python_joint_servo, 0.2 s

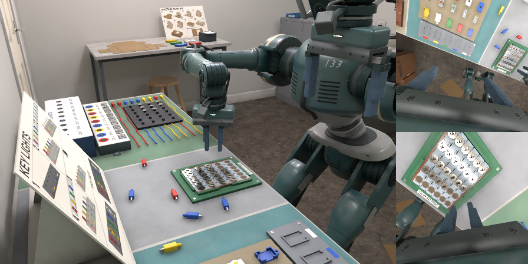R joints 94 24 -87 96 -86 94 23, 451 -57 61, 1 -1 -100, 76 -65 1, 26. L joints 144 44 -122 75 -56 108 -154, 456 323 307, 0 0 -100, 0 -100 0, 110. Torso joints 249. Base. Camera 950 663 501, -48 -77 -41, -84 54 -3
right.servo_j([1.645, 0.415, -1.523, 1.678, -1.506, 1.644, 0.409])
right.gripper.move(0.026)
left.servo_j([2.521, 0.761, -2.127, 1.307, -0.984, 1.893, -2.689])
left.gripper.move(0.110)
torso.move(0.249)
base.move(0.000, 0.000, 0.000)

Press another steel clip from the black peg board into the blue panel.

right.servo_j([1.651, 0.594, -1.508, 1.789, -1.492, 1.666, 0.341])
left.servo_j([2.521, 0.762, -2.127, 1.309, -0.985, 1.892, -2.689])
